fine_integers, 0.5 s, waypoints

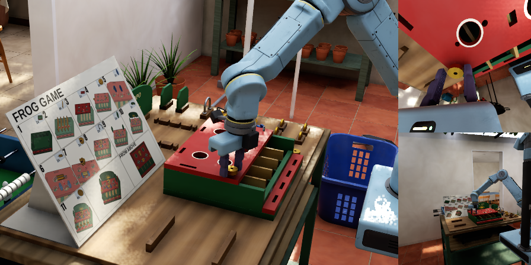R 462 306 113, 0 0 -100, -41 -91 0, 36. Camera 147 1438 730, 31 -85 -42, -93 -36 5
46204,30626,11308,30707,-6551,47,3615

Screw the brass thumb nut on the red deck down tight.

46622,30817,11318,31298,-2647,62,15
